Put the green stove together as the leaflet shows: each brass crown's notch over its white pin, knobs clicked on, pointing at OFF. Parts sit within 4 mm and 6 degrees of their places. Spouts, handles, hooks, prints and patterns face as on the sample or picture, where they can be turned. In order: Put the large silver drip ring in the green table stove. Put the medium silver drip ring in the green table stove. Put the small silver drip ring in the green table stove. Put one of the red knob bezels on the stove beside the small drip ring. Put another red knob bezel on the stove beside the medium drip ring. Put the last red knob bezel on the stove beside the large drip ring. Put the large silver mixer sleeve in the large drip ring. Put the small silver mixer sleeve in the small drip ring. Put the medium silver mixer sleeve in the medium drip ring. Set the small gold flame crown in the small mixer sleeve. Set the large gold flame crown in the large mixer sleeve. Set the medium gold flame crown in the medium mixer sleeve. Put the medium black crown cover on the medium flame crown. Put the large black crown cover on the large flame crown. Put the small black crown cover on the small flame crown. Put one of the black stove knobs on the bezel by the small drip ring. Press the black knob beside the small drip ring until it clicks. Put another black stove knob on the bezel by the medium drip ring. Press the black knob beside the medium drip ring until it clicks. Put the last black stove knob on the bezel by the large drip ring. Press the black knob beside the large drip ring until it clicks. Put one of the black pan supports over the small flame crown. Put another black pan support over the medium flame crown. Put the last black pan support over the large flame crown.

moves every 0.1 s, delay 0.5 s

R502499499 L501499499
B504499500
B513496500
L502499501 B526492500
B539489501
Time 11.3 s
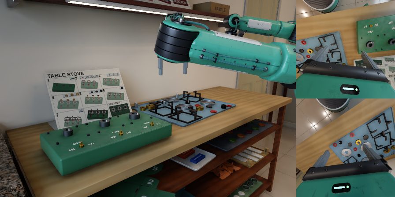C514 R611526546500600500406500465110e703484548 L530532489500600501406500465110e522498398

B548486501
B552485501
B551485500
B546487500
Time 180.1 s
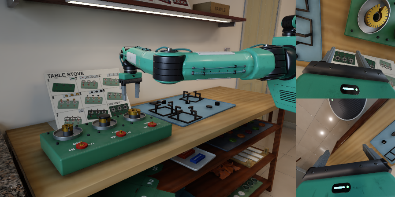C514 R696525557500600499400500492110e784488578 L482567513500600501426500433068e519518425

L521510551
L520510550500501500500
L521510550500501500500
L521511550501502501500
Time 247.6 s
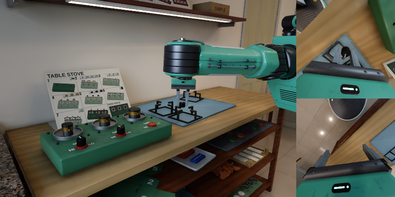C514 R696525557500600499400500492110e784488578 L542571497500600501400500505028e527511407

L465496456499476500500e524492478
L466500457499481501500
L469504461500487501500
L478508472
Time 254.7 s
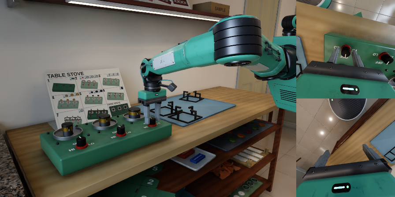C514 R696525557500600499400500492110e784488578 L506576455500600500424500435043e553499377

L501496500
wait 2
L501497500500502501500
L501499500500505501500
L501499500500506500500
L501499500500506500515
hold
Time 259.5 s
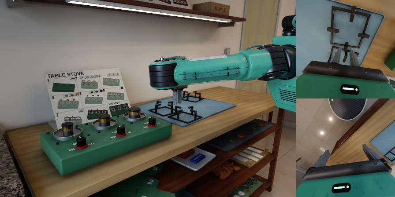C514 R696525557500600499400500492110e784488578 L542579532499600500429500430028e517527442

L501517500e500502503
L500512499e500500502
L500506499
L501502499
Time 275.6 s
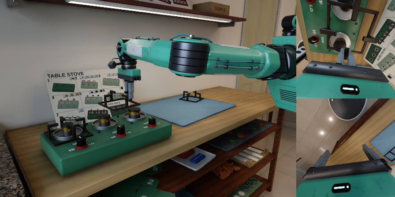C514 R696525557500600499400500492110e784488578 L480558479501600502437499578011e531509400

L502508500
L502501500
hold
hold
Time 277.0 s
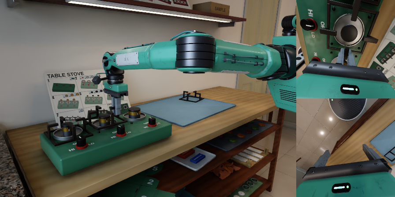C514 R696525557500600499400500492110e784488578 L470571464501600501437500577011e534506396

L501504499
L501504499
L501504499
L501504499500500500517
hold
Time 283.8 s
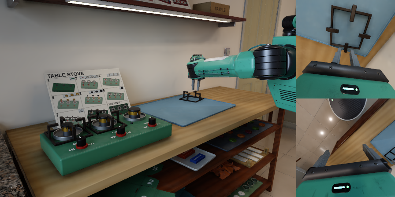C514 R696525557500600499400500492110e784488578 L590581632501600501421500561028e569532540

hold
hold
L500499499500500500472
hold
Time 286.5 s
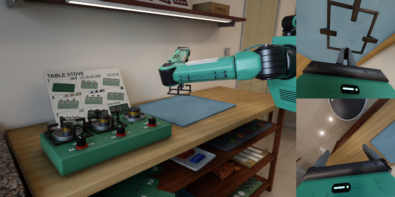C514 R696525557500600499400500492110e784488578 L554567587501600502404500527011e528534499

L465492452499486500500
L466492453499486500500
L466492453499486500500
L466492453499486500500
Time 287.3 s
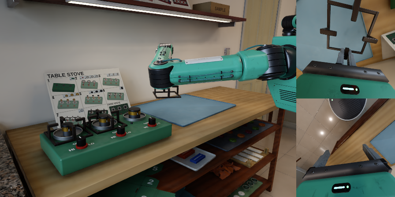C514 R696525557500600499400500492110e784488578 L524562549500600502401501486011e516528457

L466492453498485500500
L466493453499486500500
L466495453499487500500
L466500453499489500500
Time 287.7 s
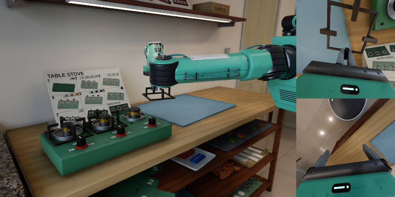C514 R696525557500600499400500492110e784488578 L509560529500600502406501466011e517523437

L468505455499491500500e510491476
L474515462499494500500
L482523472
L491524485
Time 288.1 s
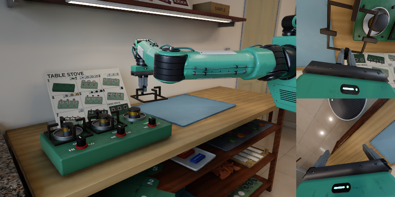C514 R696525557500600499400500492110e784488578 L494558510500600501415501447011e521516421

L498519495499500500500
L501510499
hold
L502497499
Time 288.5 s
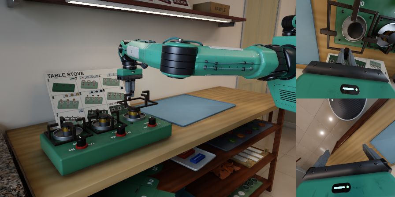C514 R696525556500600499400500492110e784488578 L480561493500600502423501437011e526511410

hold
hold
hold
L502497500
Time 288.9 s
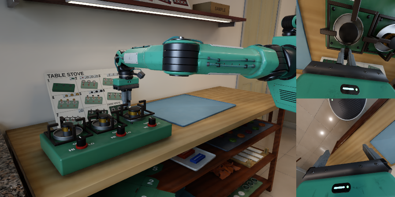C514 R696525557500600499400500492110e784488578 L478570489500600501423500436011e526510408

L503497501
hold
hold
L502497499
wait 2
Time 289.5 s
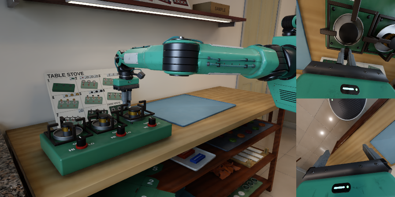C514 R696525557500600499400500492110e784488578 L478570489500600501423500436011e526510408

L502499498499500499500
L503502498500500498500
L502504499
L501504499
L502504499
L502504499
L501503499
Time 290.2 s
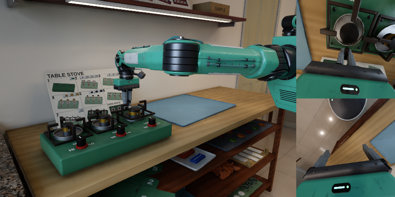C514 R696525557500600499400500492110e784488578 L478570489500600501423500436011e526510408

L501503499500500500517
hold
hold
hold
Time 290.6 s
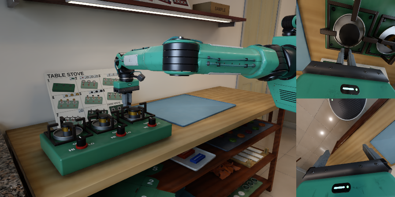C514 R696525557500600499400500492110e784488578 L478573489501600501423502436011e526510408

hold
hold
L502491499
L502482499500500500532
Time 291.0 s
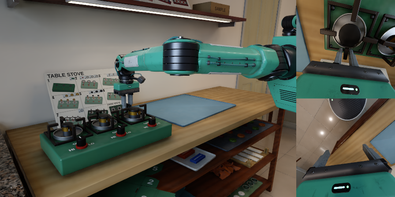C514 R696525557500600499400500492110e784488578 L478575489501600502423502436028e526510408

L501468500
L502458498
L508453491
L516455482
L524461473e515493475
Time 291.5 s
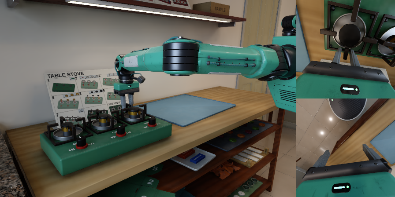C514 R696525557500600499400500492110e784488578 L479574489501600501423502436028e526510408

L529468467
L529473465
L528475468
L521481476
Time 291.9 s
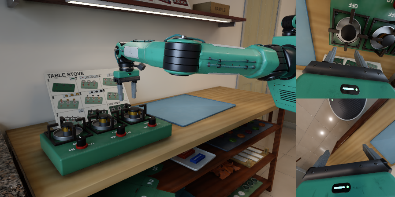C514 R696525557500600499400500492110e784488578 L480559488501600501423502436060e527509407

L514487485
L507494492
hold
L502499499
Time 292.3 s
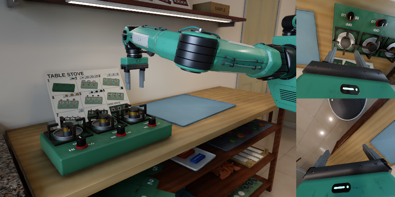C514 R696525556500600499400500492110e784488578 L490545475501600501423501436060e536505394

hold
hold
hold
hold
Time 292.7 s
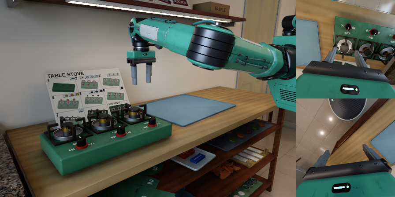C514 R696525557500600499400500492110e784488578 L496539468501600501423501436060e541502388

hold
hold
hold
hold
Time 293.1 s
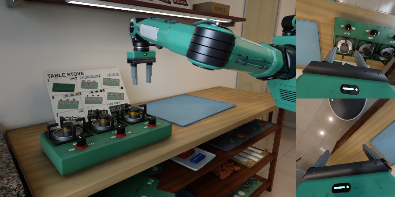C514 R696525557500600499400500492110e784488578 L496539468501600501423502436060e541502387

hold
hold
hold
hold
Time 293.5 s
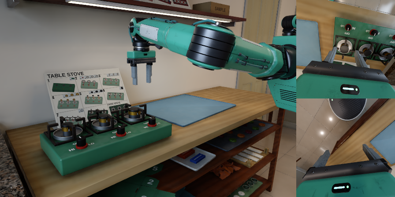C514 R696525557500600499400500492110e784488578 L496539468501600501423502436060e541502387

done
